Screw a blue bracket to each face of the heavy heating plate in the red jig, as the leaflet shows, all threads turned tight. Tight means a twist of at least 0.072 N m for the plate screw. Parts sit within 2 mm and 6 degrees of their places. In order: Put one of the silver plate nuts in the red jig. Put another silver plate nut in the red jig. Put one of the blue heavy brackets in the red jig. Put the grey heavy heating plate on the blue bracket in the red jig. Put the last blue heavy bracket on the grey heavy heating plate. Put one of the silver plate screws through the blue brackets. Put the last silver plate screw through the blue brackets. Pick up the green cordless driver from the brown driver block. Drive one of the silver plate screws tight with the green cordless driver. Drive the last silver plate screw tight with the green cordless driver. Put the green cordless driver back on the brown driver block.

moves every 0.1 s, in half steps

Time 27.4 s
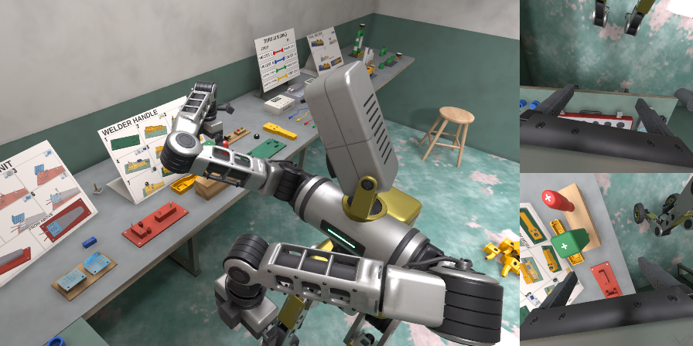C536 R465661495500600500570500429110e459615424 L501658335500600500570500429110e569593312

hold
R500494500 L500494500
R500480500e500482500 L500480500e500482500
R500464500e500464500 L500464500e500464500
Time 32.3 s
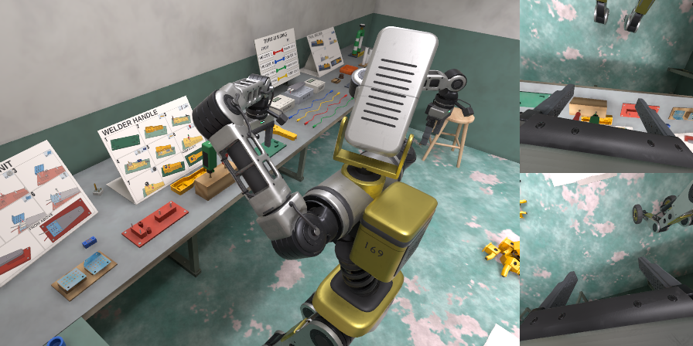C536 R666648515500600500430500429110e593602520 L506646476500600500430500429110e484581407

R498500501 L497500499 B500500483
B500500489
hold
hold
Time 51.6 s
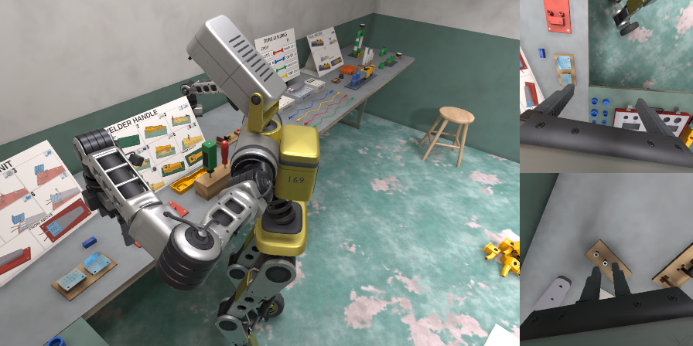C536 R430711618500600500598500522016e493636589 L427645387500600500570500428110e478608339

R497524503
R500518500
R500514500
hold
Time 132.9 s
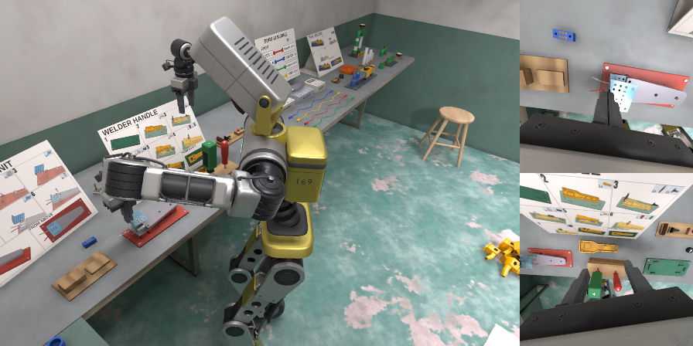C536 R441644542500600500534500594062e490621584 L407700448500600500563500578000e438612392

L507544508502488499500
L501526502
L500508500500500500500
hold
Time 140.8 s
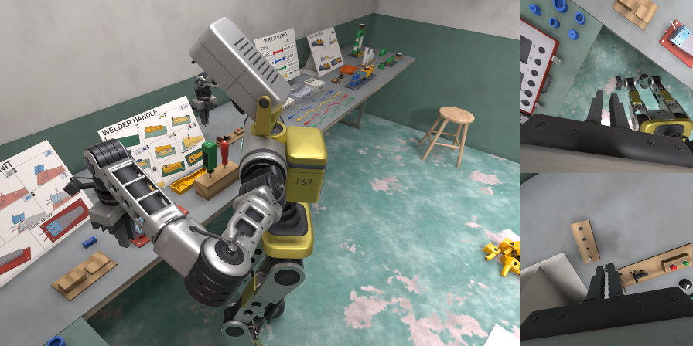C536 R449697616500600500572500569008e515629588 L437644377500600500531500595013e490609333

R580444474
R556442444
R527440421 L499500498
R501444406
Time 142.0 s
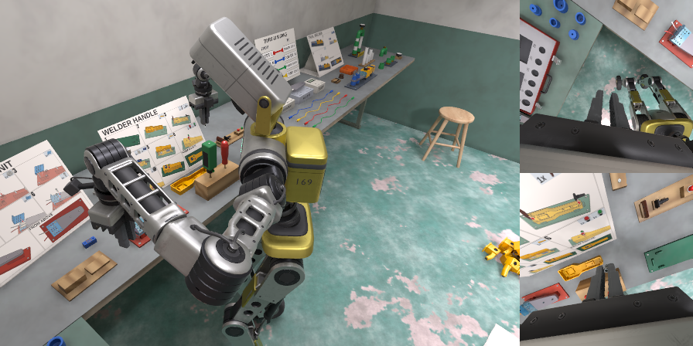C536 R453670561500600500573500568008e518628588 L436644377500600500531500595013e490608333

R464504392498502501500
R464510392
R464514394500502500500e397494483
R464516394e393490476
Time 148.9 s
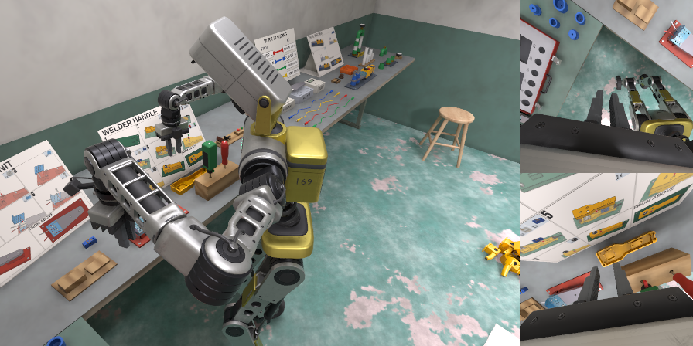C536 R431682525499600499575501566026e476629578 L436644377500600500531500595013e490608333

R535486604501498498500
R538488606
R540490605500498500500
R544492604
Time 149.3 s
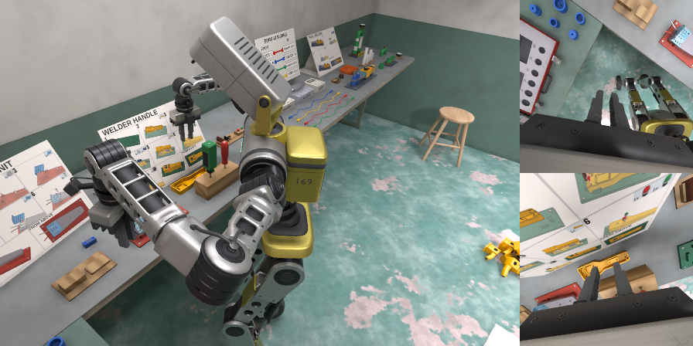C536 R438679545500600499575501567026e498628586 L436644377500600500531500595013e490608333

R545494601502498499500
R543496602
R544496604502498499500
R544496604
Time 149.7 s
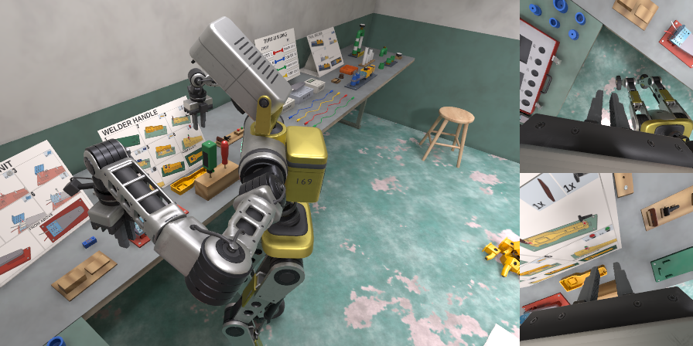C536 R449678571500600500573500568026e517628588 L436644377500600500531500595013e490608333

R544496604500498500500e561504496
R538502606e548506494
R530510606e532504497
R519522607502498499500e513500500
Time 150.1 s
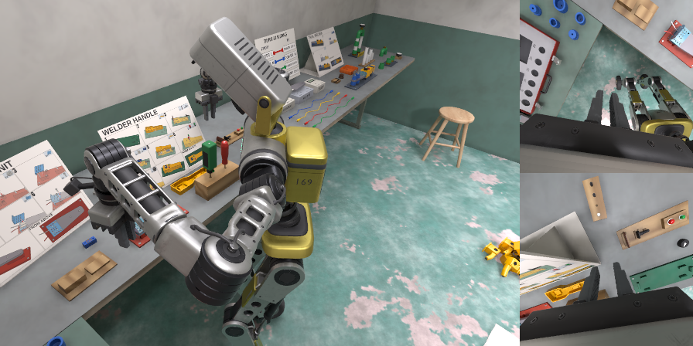C536 R456679594500600499573501568026e528629586 L436644377500600500531500595013e490608333

R509532606e493500504
R492544600e471500507
R477556590e450500509
R456568569e431502508
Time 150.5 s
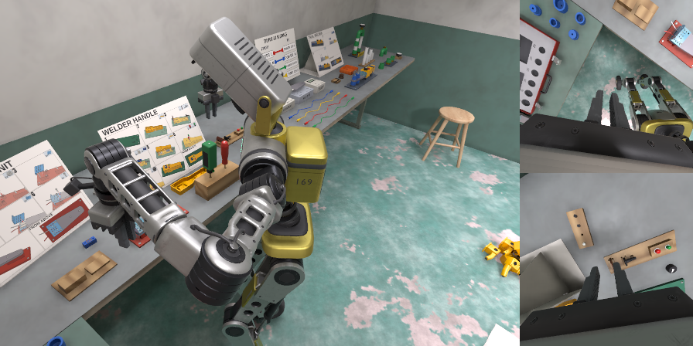C536 R454689614500600499573500569026e522629587 L436644377500600500531500595013e490608333

R442574544
R434566495
R436556454 L500500500
R452548450
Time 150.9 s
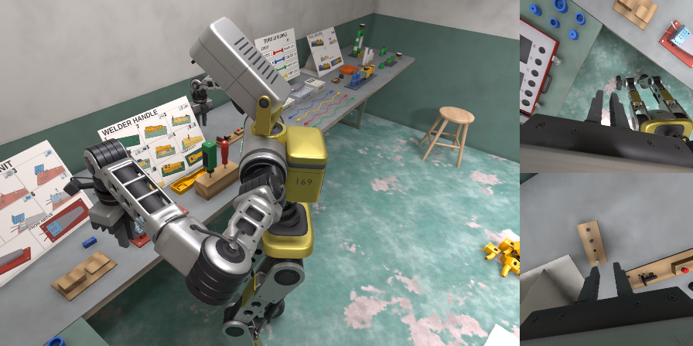C536 R441703612500600500572500569026e508630588 L436644377500600500531500595013e490608333

R473540466
R489524484
hold
R499500498
hold
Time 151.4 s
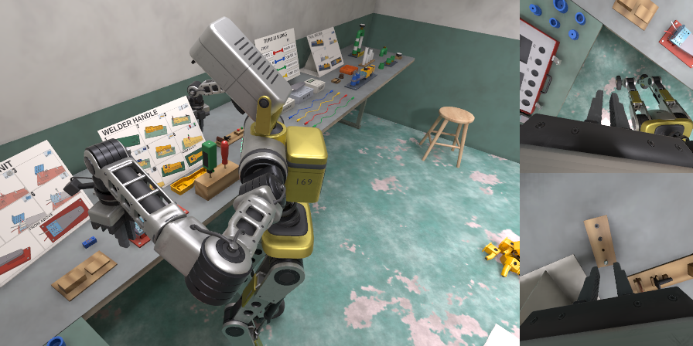C536 R439707609500600500573500569026e505631587 L436644377500600500531500595013e490608333

R498502501500500500494
R500516500
R499530498500500500495
R500532500
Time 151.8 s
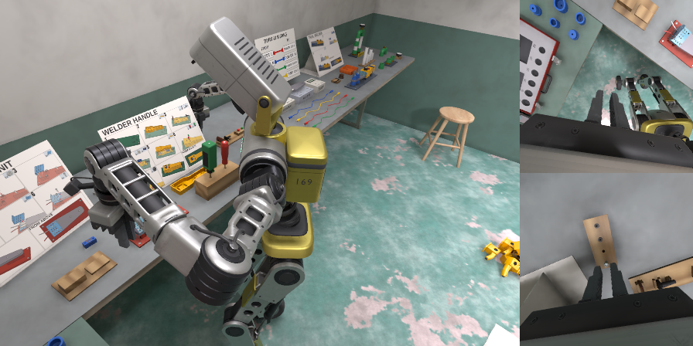C536 R439710609500600500573500569016e503632587 L436644377500600500531500595013e490608333

R500524500
R501518498
R499512498
R500506500
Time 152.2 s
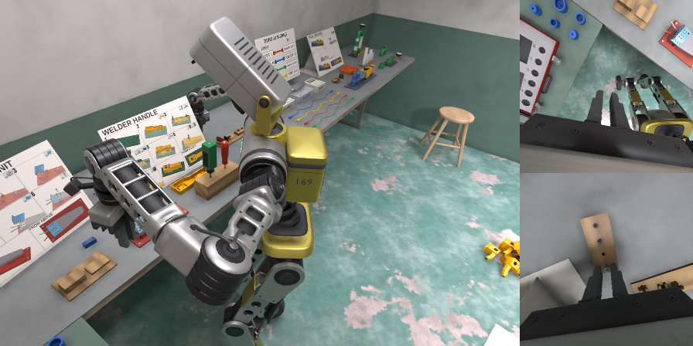C536 R439715609500600500573500569016e502633587 L436644377500600500531500595013e490608333

hold
hold
R500500500500500500494
hold
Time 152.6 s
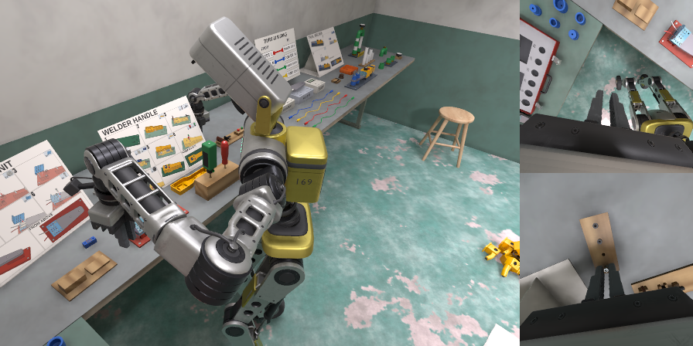C536 R439715609500600500573500569010e502633587 L436644377500600500531500595013e490608333

R500500500500500500497
hold
hold
hold
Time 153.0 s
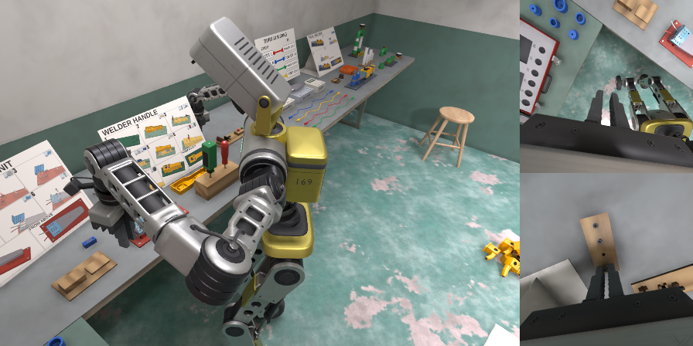C536 R439715609500600500573500569008e502633587 L436644377500600500531500595013e490608333

R500500500500500500497
hold
hold
R500490500
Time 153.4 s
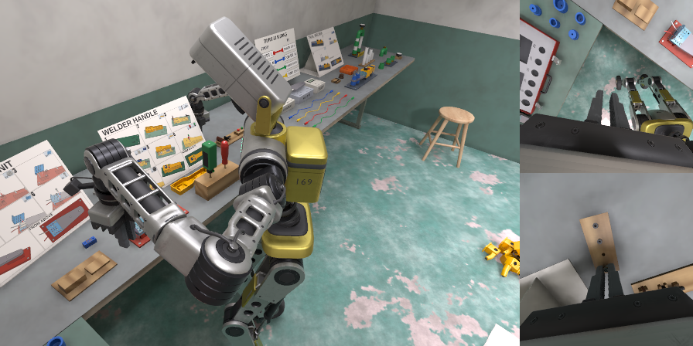C536 R439715609500600500572500569008e502633587 L436644377500600500531500595013e490608333

R501476502
R503456503
R509442510
R535440533
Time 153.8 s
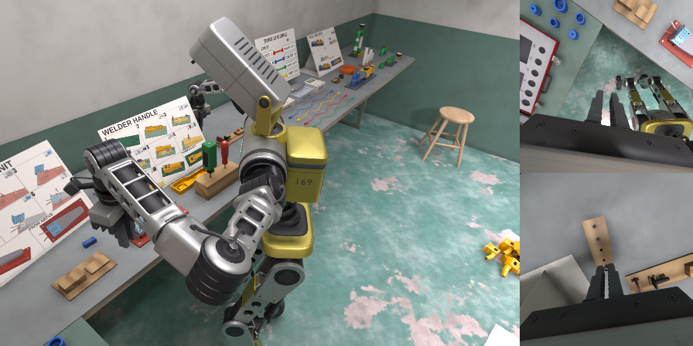C536 R441705611500600500572500569008e506631588 L436644377500600500531500595013e490608333

R558444547
R567442522
R562440477e579492497
R544444437e571500493
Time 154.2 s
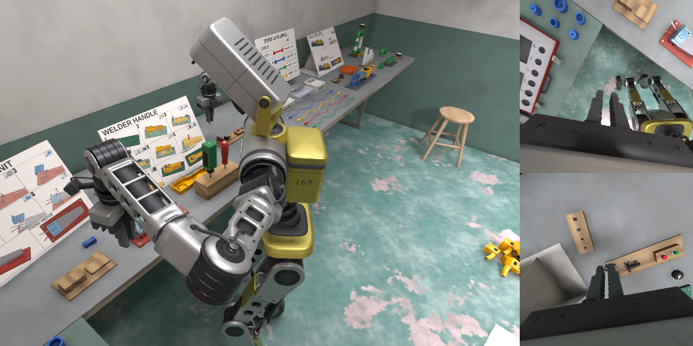C536 R454692612500600500573500569008e520629588 L437644377500600500531500595013e490608333

R526452411e552502493
R513456398e536498495
R510458395e524498497
R505462392e511502497
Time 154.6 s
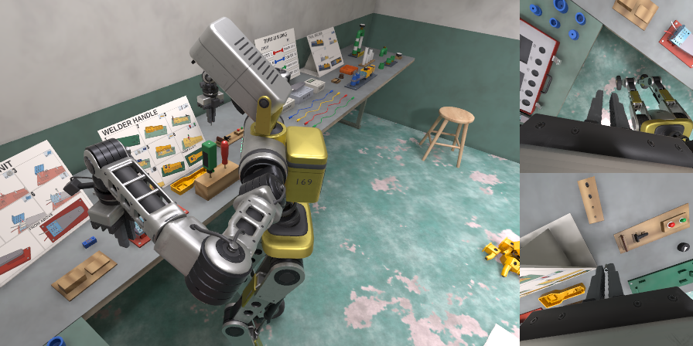C536 R457682590500600501572500569008e529629586 L436644377500600500531500595013e490608333

R499466392e496504501
R492470390
R486474389
R479480387
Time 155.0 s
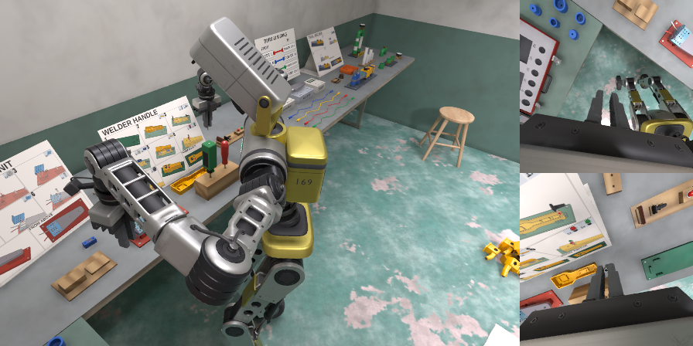C536 R456676567500600501573500569008e526629587 L437644377500600500531500595013e490608333

R473486389
R466492391
R462496392
R460500393
